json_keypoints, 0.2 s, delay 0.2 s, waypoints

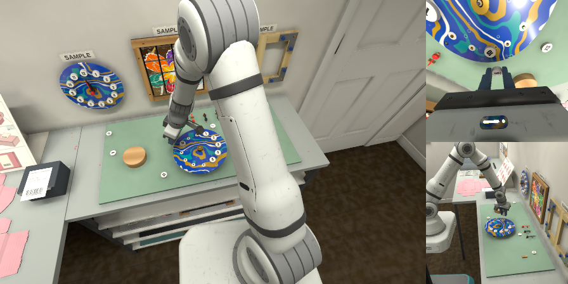R 524 241 84, 14 27 -95, -90 44 -1, 23. Base. Head -7 53. Camera -3 141 748, 59 -7 -80, -12 -99 0
{"arm": {"points": [507.2, 208.5, 198.1, 543.0, 231.4, 83.8, 504.4, 250.0, 83.5]}, "base": [0.0, 0.0, 0.000], "head": [-0.119, 0.930]}

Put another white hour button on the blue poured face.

{"arm": {"points": [444.2, 122.5, 197.6, 455.6, 158.1, 83.2, 435.5, 158.7, 83.1]}, "base": [-0.3, 0.0, 0.000], "head": [-0.117, 0.929]}
